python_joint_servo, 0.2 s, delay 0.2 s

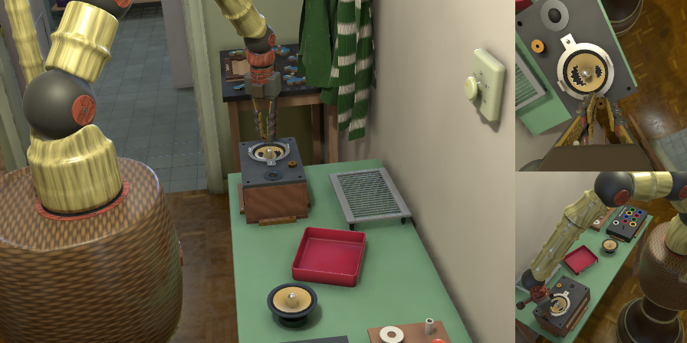R joints -45 42 27 71 0 40 168, 505 480 156, -1 0 -100, -84 55 0, 21. Torso joints 371. Base. Camera 187 -1089 956, 15 85 -50, 97 -22 -7
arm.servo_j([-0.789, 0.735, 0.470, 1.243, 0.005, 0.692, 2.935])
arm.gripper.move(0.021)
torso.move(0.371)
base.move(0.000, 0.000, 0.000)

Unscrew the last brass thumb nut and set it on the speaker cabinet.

arm.servo_j([-0.790, 0.734, 0.471, 1.244, -0.001, 0.686, 2.739])
arm.gripper.move(0.000)
